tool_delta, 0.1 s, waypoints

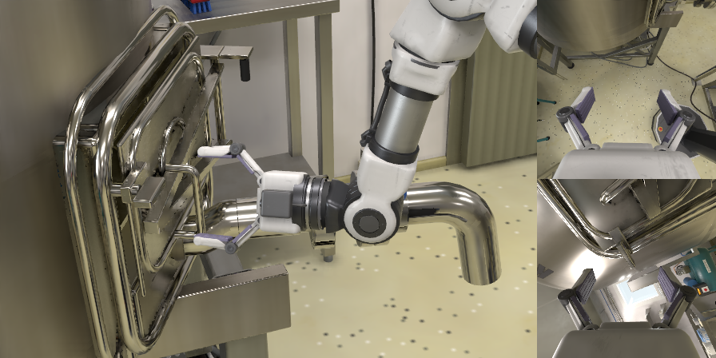R -118 567 916, -98 0 21, -10 88 -46, 96. L -261 495 324, -21 64 74, 97 5 22, 96. Camera 1687, -3 51 86, 100 5 0

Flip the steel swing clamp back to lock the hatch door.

R501499433500499500500 L500500500500500500500
